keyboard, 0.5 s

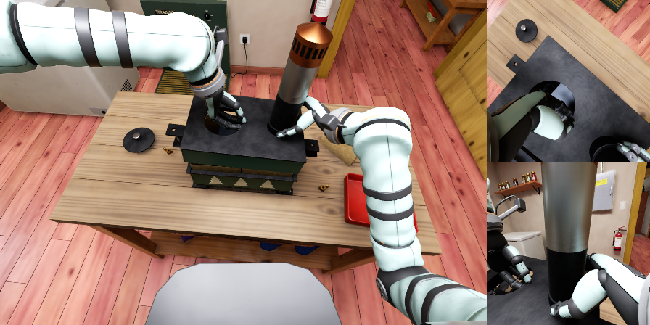R 81 380 337, -77 63 11, 9 -7 99, 50, tips 10 7 104, 19 68 105, 3 71 105. L 2 385 343, 82 57 -8, 57 -82 -4, 0, tips 13 -44 99, 19 -52 107, 5 -50 108. Base. Camera 599, 0 85 52, 100 0 0

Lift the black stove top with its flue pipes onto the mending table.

R> a65 r18 s11 k1 l1 x15 thumb 0 1 0 index 0 1 0 middle 1 -1 1 L> a64 r15 s11 l1
